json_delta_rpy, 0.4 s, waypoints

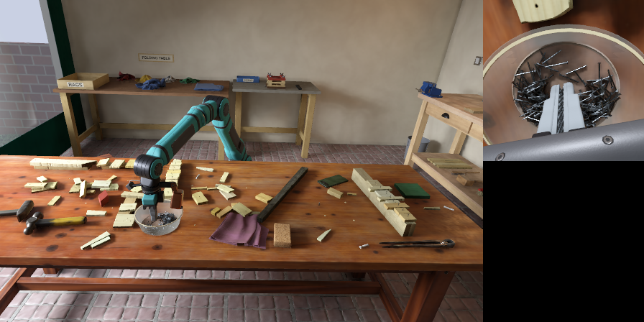R 897 -342 805, 0 0 -100, -100 -6 0, 3. Base. Camera 1886 -17 1543, -90 1 -44, 0 100 4

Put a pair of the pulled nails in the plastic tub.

{"arm": {"position": {"x": 0.8, "y": -0.5, "z": -2.3}, "rotation": {"roll": -0.1, "pitch": 0.0, "yaw": -0.1}, "grip": 0.23}, "base": {"forward": 0.1, "left": -0.4, "turn_left": 0.0}}
